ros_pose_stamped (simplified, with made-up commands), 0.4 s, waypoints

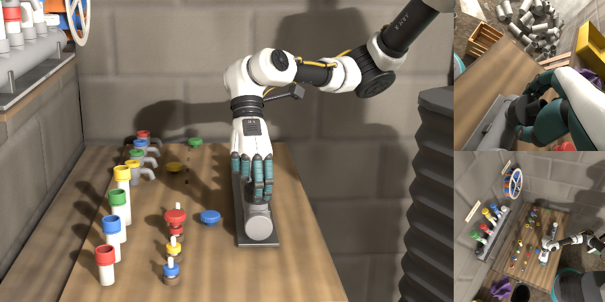R 353 -290 118, 0 -1 -100, 33 95 -1, 44, tips 13 15 124, 24 73 126, 7 75 125, -10 42 56, -22 42 51. Base. Camera 831 610 552, -39 -86 -33, -91 42 0
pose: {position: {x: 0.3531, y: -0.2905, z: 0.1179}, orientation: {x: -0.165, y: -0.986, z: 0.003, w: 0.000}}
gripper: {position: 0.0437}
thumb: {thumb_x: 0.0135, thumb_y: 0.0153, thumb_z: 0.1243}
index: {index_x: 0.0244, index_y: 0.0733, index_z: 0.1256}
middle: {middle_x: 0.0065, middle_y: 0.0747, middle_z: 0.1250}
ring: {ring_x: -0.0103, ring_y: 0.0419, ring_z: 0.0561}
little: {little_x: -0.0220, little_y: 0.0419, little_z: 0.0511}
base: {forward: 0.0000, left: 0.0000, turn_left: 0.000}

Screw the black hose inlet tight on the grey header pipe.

pose: {position: {x: 0.3536, y: -0.2914, z: 0.1174}, orientation: {x: -0.540, y: -0.842, z: 0.001, w: 0.000}}
gripper: {position: 0.0288}
thumb: {thumb_x: 0.0182, thumb_y: 0.0363, thumb_z: 0.1203}
index: {index_x: 0.0229, index_y: 0.0620, index_z: 0.1234}
middle: {middle_x: 0.0062, middle_y: 0.0636, middle_z: 0.1220}
ring: {ring_x: -0.0104, ring_y: 0.0429, ring_z: 0.0561}
little: {little_x: -0.0215, little_y: 0.0415, little_z: 0.0513}
base: {forward: 0.0000, left: -0.0001, turn_left: 0.000}
